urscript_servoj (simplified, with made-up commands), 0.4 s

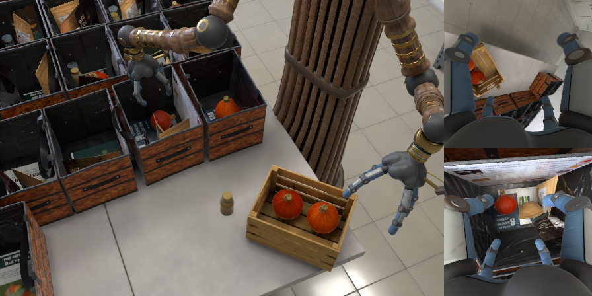R joints -28 58 115 89 -61 -82 -97, 517 -398 298, -15 20 -97, 91 40 -6, 138, tips 0 -79 179, 79 0 179, 0 79 179, -79 0 179. L joints -44 -32 95 124 55 -92 -151, 402 640 564, 54 -3 -84, 50 82 29, 195, tips 0 110 179, 110 0 179, 0 -110 179, -110 0 179. Torso joints 629. Camera 1239 923 1793, -39 -47 -79, -77 64 1
right: servoj([-0.4819, 1.0143, 2.0019, 1.5487, -1.0699, -1.4334, -1.6929])
right: rq_move(75)
right: set_thumb([0.000, -0.079, 0.179])
right: set_index([0.079, 0.000, 0.179])
right: set_middle([0.000, 0.079, 0.179])
right: set_ring([-0.079, 0.000, 0.179])
left: servoj([-0.7734, -0.5532, 1.6667, 2.1623, 0.9624, -1.6131, -2.6340])
left: rq_move(0)
left: set_thumb([0.000, 0.110, 0.179])
left: set_index([0.110, 0.000, 0.179])
left: set_middle([0.000, -0.110, 0.179])
left: set_ring([-0.110, 0.000, 0.179])
set_torso([0.629])

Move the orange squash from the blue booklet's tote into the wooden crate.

right: servoj([-0.4817, 1.0149, 1.9998, 1.5520, -1.0697, -1.4370, -1.6948])
right: set_thumb([0.000, -0.078, 0.179])
left: servoj([-0.7781, -0.5549, 1.6715, 2.1645, 0.9645, -1.6159, -2.6297])
set_torso([0.592])
